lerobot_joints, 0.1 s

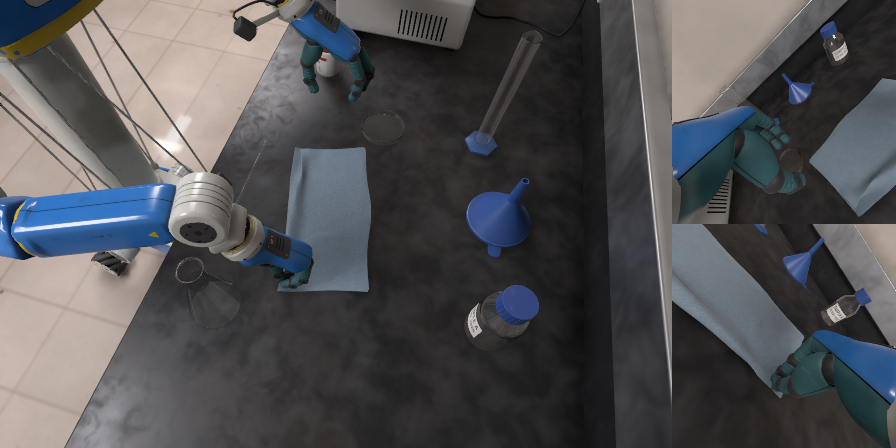R joints 33 39 -29 85 41 -66 7, 642 -240 15, -6 -12 -99, 93 35 -10, 0, tips 14 41 125, 22 47 125, 4 46 125. L joints 60 31 -52 101 31 -100 78, 603 38 169, 0 0 -100, -97 -24 0, 50, tips 15 -14 124, 21 -79 126, 4 -80 125. Torso joints 721. Camera 813 -440 658, -19 44 -88, 91 41 1
{"right_j1.pos": 32.7, "right_j2.pos": 39.5, "right_j3.pos": -29.2, "right_j4.pos": 84.7, "right_j5.pos": 41.0, "right_j6.pos": -65.8, "right_j7.pos": 6.7, "right_grip.pos": 0, "right_thumb_x.pos": 14.2, "right_thumb_y.pos": 41.0, "right_thumb_z.pos": 125.0, "right_index_x.pos": 21.6, "right_index_y.pos": 47.4, "right_index_z.pos": 124.7, "right_middle_x.pos": 4.3, "right_middle_y.pos": 45.6, "right_middle_z.pos": 124.8, "left_j1.pos": 60.2, "left_j2.pos": 31.2, "left_j3.pos": -52.2, "left_j4.pos": 101.2, "left_j5.pos": 31.5, "left_j6.pos": -99.6, "left_j7.pos": 77.6, "left_grip.pos": 52, "left_thumb_x.pos": 15.1, "left_thumb_y.pos": -14.1, "left_thumb_z.pos": 124.3, "left_index_x.pos": 21.4, "left_index_y.pos": -79.1, "left_index_z.pos": 125.7, "left_middle_x.pos": 4.1, "left_middle_y.pos": -79.7, "left_middle_z.pos": 125.0, "t1.pos": 720.9}

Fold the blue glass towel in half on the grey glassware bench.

{"right_j1.pos": 32.7, "right_j2.pos": 39.6, "right_j3.pos": -29.1, "right_j4.pos": 84.9, "right_j5.pos": 41.1, "right_j6.pos": -66.1, "right_j7.pos": 6.8, "right_grip.pos": 0, "right_thumb_x.pos": 17.3, "right_thumb_y.pos": 63.8, "right_thumb_z.pos": 116.5, "right_index_x.pos": 19.5, "right_index_y.pos": 33.4, "right_index_z.pos": 118.7, "right_middle_x.pos": 4.8, "right_middle_y.pos": 40.4, "right_middle_z.pos": 122.1, "left_j1.pos": 60.2, "left_j2.pos": 31.2, "left_j3.pos": -52.2, "left_j4.pos": 101.1, "left_j5.pos": 31.5, "left_j6.pos": -99.6, "left_j7.pos": 77.6, "left_grip.pos": 52, "left_thumb_x.pos": 15.2, "left_thumb_y.pos": -14.1, "left_thumb_z.pos": 124.3, "left_index_x.pos": 21.4, "left_index_y.pos": -78.9, "left_index_z.pos": 125.7, "left_middle_x.pos": 4.0, "left_middle_y.pos": -79.2, "left_middle_z.pos": 125.2, "t1.pos": 720.8}
